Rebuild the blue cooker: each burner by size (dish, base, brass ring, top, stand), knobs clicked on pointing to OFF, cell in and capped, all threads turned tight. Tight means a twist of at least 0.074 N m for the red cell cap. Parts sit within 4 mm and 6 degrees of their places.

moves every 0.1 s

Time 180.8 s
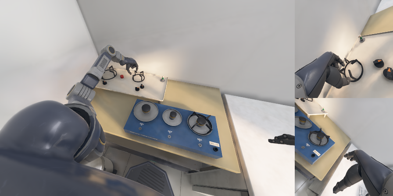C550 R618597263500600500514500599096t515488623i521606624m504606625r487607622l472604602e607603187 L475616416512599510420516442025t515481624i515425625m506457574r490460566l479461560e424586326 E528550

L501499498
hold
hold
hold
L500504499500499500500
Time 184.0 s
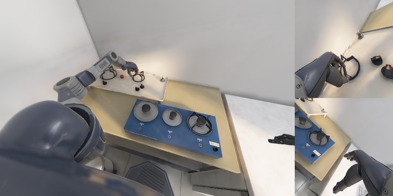C550 R618597263500600500514500599096t515488623i521606624m504606625r487607622l472604602e607603187 L475624415512599509421515440016t515474624i516432625m506455563r490457556l478458551e419576325 E528550

L501476496
L503466492e492482498
L510464480501501498500e485482492
L518469466502502497500e479487485
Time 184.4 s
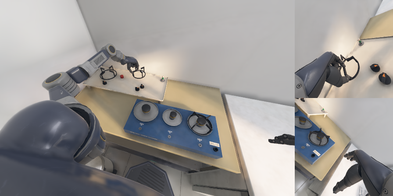C550 R618597263500600500514500599096t515488623i521606624m504606625r487607622l472604602e607603187 L479610409514599510421517441016t515474624i516432625m506455563r490457556l478458551e414570323 E528550

L523481457502502497500
L526492452502502497500
L527497451502502497500e483500482
L527499451502502497500e486496485
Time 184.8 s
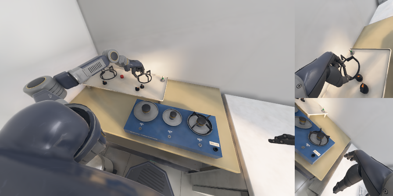C550 R618597263500600500514500599096t515488623i521606624m504606625r487607622l472604602e608603188 L490607389518598513420522444016t515474624i516432625m506455563r490457556l478458551e405568315 E528550

L527500451502502497500e488494487
L527499451501502496500e491496489
L527498451501502496500e492495491
L526499451502502497500e496495495
